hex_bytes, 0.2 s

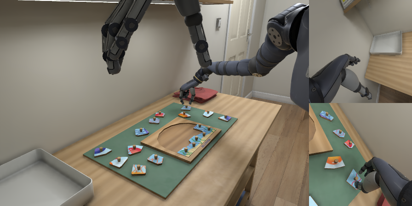R 180 491 1233, 0 100 0, -99 0 10, 13, tips 15 27 124, 15 67 125, 6 44 74, -9 40 66, -21 39 60. L 8 60 301, 0 100 0, 99 0 12, 96, tips 15 12 123, 21 -106 124, 4 -106 125, -13 -107 122, -28 -104 102. Base. Camera 543, 0 37 93, 100 1 0

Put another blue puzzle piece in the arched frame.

8067F889C800800800DFC800800800800800800800800800800800800800800800800800800800800800000800800800800800800800800800800800800800800800800800800
